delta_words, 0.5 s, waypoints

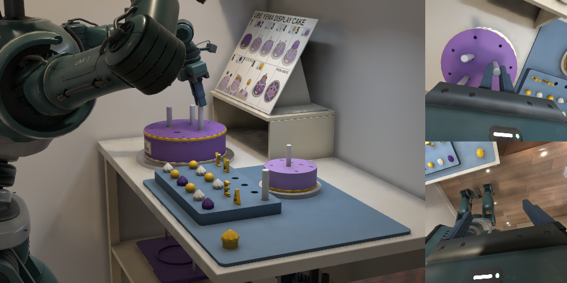R -102 182 1153, 0 100 0, 36 0 -93, 110. L -38 381 1900, 23 97 11, 44 0 -90, 15. Base. Camera 557, 0 26 97, 100 1 0

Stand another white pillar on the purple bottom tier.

R right 0 L down 34 close 15
